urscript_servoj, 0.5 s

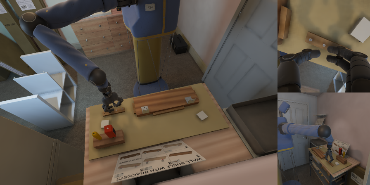R joints 99 65 -123 112 -65 -6 -153, 618 -468 55, 0 1 -100, 31 -95 -1, 17, tips 0 -21 159, 15 19 160, -15 19 160. Torso joints 826. Camera 1126 -333 914, -57 7 -82, 22 97 -7
servoj([1.7197, 1.1362, -2.1527, 1.9616, -1.1262, -0.1091, -2.6705])
rq_move(226)
set_thumb([0.000, -0.021, 0.159])
set_index([0.015, 0.019, 0.160])
set_middle([-0.015, 0.019, 0.160])
set_torso([0.826])

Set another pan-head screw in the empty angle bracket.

servoj([1.7152, 1.1304, -2.1513, 1.9560, -1.1215, -0.1137, -2.6658])
rq_move(225)
set_middle([-0.015, 0.019, 0.161])
